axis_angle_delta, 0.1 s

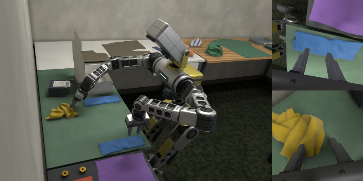R 607 -214 43, 46 -19 -87, -38 -92 0, 58. L 367 223 114, 0 -18 -98, 100 -1 0, 39. Base. Camera 790 1038 895, -38 -78 -50, -92 38 11

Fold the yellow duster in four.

right position: 0.8 1.7 0.3; rotation: -0.98 -0.12 0.16 0.5; gripper: 6.2
left position: 0.0 0.0 0.0
base: 0.0 0.0 0.0
